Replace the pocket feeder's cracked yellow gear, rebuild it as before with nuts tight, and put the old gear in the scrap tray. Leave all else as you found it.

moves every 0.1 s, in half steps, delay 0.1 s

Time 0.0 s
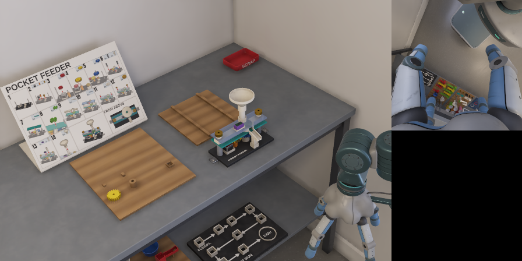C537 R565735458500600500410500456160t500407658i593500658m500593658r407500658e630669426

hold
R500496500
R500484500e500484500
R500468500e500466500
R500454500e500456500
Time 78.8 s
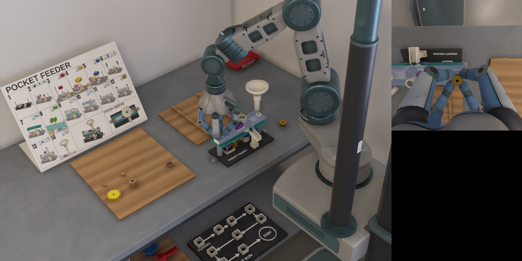C537 R497751582500600500400500505020t500481657i520500657m500520657r482500657e556645571

R500498498500388500500
R502496498500388500500
R502496498500386500500
R502498498500386500500
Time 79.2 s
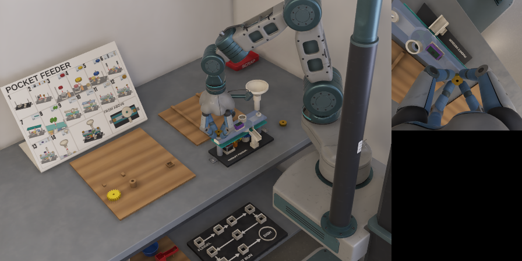C537 R497751583500600500429500430020t500481657i520500657m500520657r482500657e556645572

R502498498500386500500
R502498498500386500500
R504496497500386500500
R504496497500388500500t500510495i485500492m500485492r514500493
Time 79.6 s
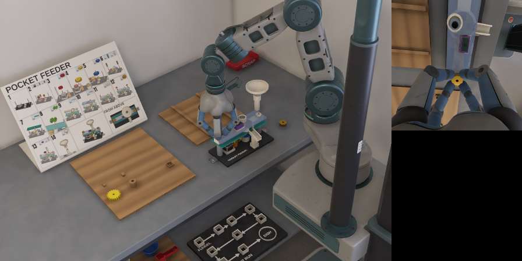C537 R497751582500600500504500400020t500481657i520500657m500520657r482500657e556646572

R504498497500388500500t500503499i495500498m500495498r505500498
R504498499500394500500t500499500i501500500m500501500r499500500
R504498499500432500500t500497500i503500500m500503500r497500500
Rt500496500i505500500m500505500r496500500
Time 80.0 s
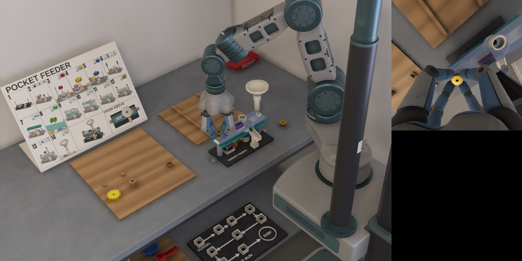C537 R497751582500600500575500434022t500480658i522500657m500521657r480500657e557646573

R502498500500496500500
Ri501500500m500502500
Rt500498500m500501500r498500500
R500500500500526500500i500500501m500501500r498500500
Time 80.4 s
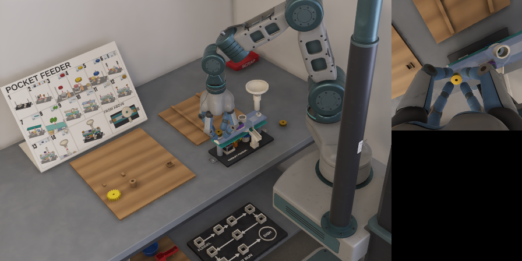C537 R497750582500600500583500444030t500476658i526500657m500525657r477500657e557646573

R500500500500570500500i501500500r498500500e503504504
R500500500500602500500t500499500i501500500r498500500
R500500502500612500500i501500500
R500500500500612500500
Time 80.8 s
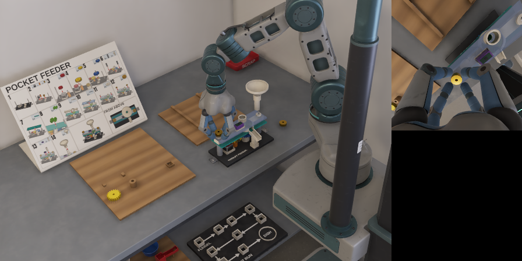C537 R497750582500600500560500420032t500474658i526500657m500526657r475500657e558646573

R500500500500612500500
R500500500500614500500
R500500500500614500500
R500500500500614500500
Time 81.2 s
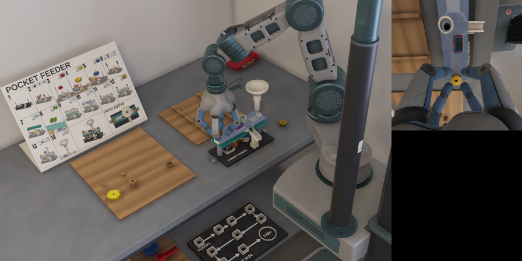C537 R497750582500600500471500404033t500474658i526500657m500526657r474500657e557646573

R500500500500612500500
R498500500500612500500
R500500500500614500500
R500500500498614500500
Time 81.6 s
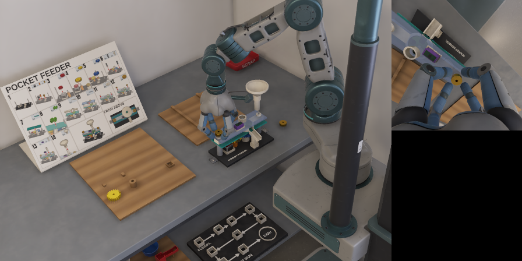C537 R497750582500600501410500457033t500474658i526500657m500526657r474500657e557645572

R500500500498612500500
R500500500500612500500
R500500500500612500500
R500500500500614500500e500502502
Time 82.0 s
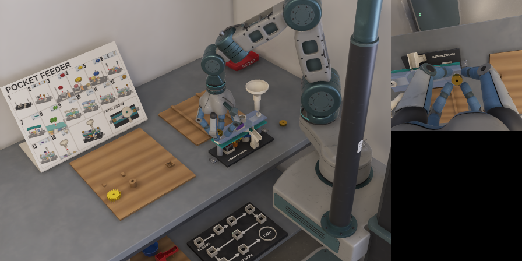C537 R497750582500600500407500538033t500474658i526500657m500526657r474500657e556644571

R500500500500614500500
R502498502500612500500
R500498500498612500500
R500500500498612500500
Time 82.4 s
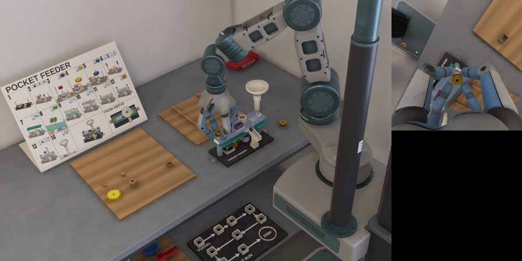C537 R497750582500600500466500594033t500474658i526500657m500526657r474500657e556644571

R500500500500614500500
R500500498500614500500
R500500500500612500500
R500500502500612500500t500505500i496500500m500496500r505500500
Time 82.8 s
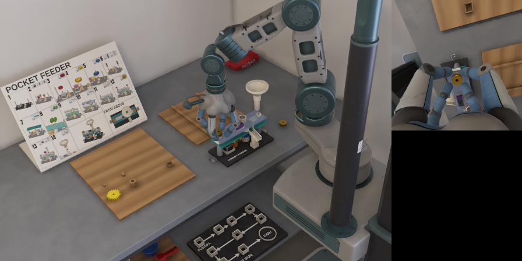C537 R497750582500600499547500588033t500474658i526500657m500526657r474500657e555644570

R500500500500612500500
R500500498502588500500t500505500i495500500m500496500
R500500500502544500500t500505500i495500500m500496500r505500500
R502500500500512500500i495500500m500496500r505500500
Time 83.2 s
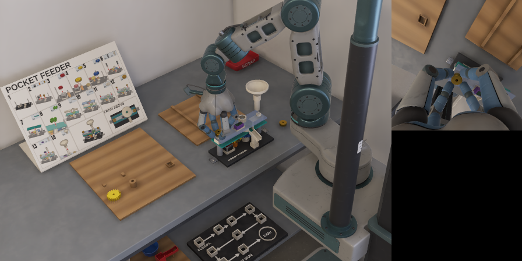C537 R497750582500600500593500537026t500478658i523500657m500523657r478500657e555643568

Rt500501500i499500500m500499500r501500500
Rt500506497i491500496m500492496r508500496
R500502500500492500500t500512494i483500491m500485492r515500492
R500500500500456500500t500515492i479500488m500480489r520500489
